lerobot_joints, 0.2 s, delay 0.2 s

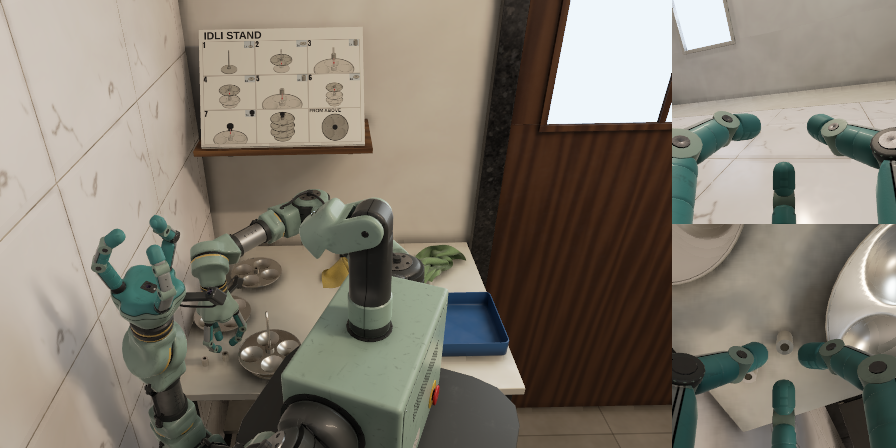R joints 87 44 -93 110 -127 104 66, 464 -205 58, 0 0 -100, -85 52 0, 26, tips 0 -22 145, 18 10 145, -18 10 145. L joints 45 -15 -10 139 -5 13 67, 262 162 610, -26 14 96, 4 -99 15, 40, tips 0 28 146, 24 -14 147, -24 -14 146. Torso joints 311. Base. Camera -175 584 959, 34 -79 -51, -92 -39 -2
{"right_j1.pos": 86.8, "right_j2.pos": 43.6, "right_j3.pos": -93.0, "right_j4.pos": 110.5, "right_j5.pos": -126.8, "right_j6.pos": 104.0, "right_j7.pos": 65.9, "right_grip.pos": 18, "right_thumb_x.pos": 0.0, "right_thumb_y.pos": -22.0, "right_thumb_z.pos": 145.4, "right_index_x.pos": 18.0, "right_index_y.pos": 10.1, "right_index_z.pos": 145.1, "right_middle_x.pos": -17.8, "right_middle_y.pos": 10.1, "right_middle_z.pos": 145.4, "left_j1.pos": 44.8, "left_j2.pos": -14.9, "left_j3.pos": -10.0, "left_j4.pos": 138.6, "left_j5.pos": -4.6, "left_j6.pos": 13.5, "left_j7.pos": 67.4, "left_grip.pos": 28, "left_thumb_x.pos": 0.0, "left_thumb_y.pos": 27.9, "left_thumb_z.pos": 146.3, "left_index_x.pos": 24.2, "left_index_y.pos": -14.0, "left_index_z.pos": 146.5, "left_middle_x.pos": -24.2, "left_middle_y.pos": -13.9, "left_middle_z.pos": 146.4, "t1.pos": 311.0, "forward.pos": 0.0, "left.pos": 0.0, "turn_left.pos": 0.0}

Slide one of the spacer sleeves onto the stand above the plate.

{"right_j1.pos": 88.0, "right_j2.pos": 43.5, "right_j3.pos": -95.7, "right_j4.pos": 110.4, "right_j5.pos": -125.3, "right_j6.pos": 101.2, "right_j7.pos": 49.9, "right_grip.pos": 16, "right_thumb_x.pos": 0.0, "right_thumb_y.pos": -21.2, "right_thumb_z.pos": 146.1, "right_index_x.pos": 16.9, "right_index_y.pos": 9.8, "right_index_z.pos": 145.7, "right_middle_x.pos": -16.7, "right_middle_y.pos": 9.8, "right_middle_z.pos": 145.5, "left_j1.pos": 44.8, "left_j2.pos": -14.9, "left_j3.pos": -10.0, "left_j4.pos": 138.6, "left_j5.pos": -4.6, "left_j6.pos": 13.5, "left_j7.pos": 67.4, "left_grip.pos": 28, "left_thumb_x.pos": 0.0, "left_thumb_y.pos": 28.2, "left_thumb_z.pos": 147.1, "left_index_x.pos": 23.7, "left_index_y.pos": -13.9, "left_index_z.pos": 146.5, "left_middle_x.pos": -24.4, "left_middle_y.pos": -14.1, "left_middle_z.pos": 146.5, "t1.pos": 311.0, "forward.pos": 0.0, "left.pos": 0.0, "turn_left.pos": 0.0}
